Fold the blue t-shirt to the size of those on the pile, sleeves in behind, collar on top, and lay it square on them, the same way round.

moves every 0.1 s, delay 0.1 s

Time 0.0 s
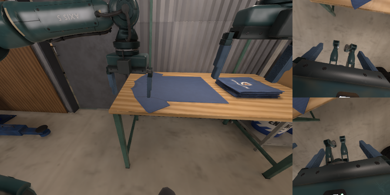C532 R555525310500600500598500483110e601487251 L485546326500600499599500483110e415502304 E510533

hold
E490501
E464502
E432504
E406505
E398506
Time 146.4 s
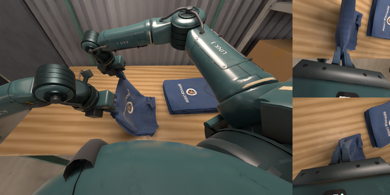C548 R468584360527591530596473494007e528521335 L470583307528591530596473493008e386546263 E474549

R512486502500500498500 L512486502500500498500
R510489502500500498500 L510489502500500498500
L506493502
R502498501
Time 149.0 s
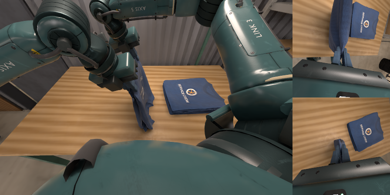C548 R488560366537588530593464492007e541505331 L490559314537588530593464492008e402534277 E474549

R523475510500500496500 L524476510500500496500
R524476510501500496500e512484492 L525475511500500496500
R524476511501500496500e511482490 L526475511501500496500
R525476511500501496500e511487492 L527476511501500496500
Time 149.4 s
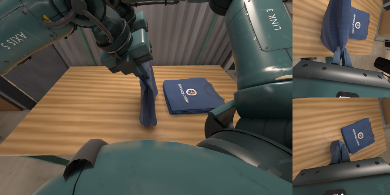C548 R498550371541586531591460492007e547499328 L501549318541586530591459492008e411529281 E474549

R526478512500501496500e512493495 L527478512501501496500
R526482513500500495500e513495496 L528482513500501496500
R527484512501500495500e513496497 L528485512500500495500
R527488511501501496500e513497497 L528487511501500495500
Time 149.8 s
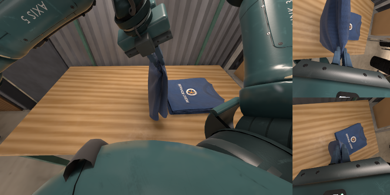C548 R509541376546583530588454491007e552496327 L512541323546584530589454491008e421525285 E474549

R527490511500501496500 L528489511501501496500
R526491511500501496500 L527491511500501497500
R526493510500501496500 L527493510500501496500
R524494509501500497500 L525494509
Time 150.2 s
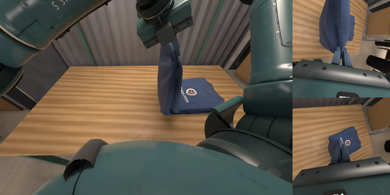C548 R520538380551581530586450490007e557496326 L524537328550581530586450490008e432523287 E474549

R523495509501500497500 L524495509501500497500
R521496508 L522496508501500497500
R520498507500501497500 L520498507501501497500
R517498506 L517498507500501497500e514495500
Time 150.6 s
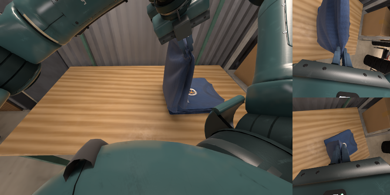C548 R529536384554579530584447489007e562496325 L533536331553579530584447489008e440522288 E474549

R514499506500500498500 L515499505e511491498
R509499503 L509499503e506492498
L503500501501500499500
hold
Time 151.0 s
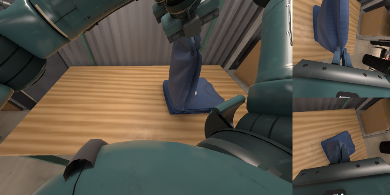C548 R533536385555578530583446489007e564497325 L537535333555578530583446489008e443519287 E474549

L499500500
hold
hold
L500499499
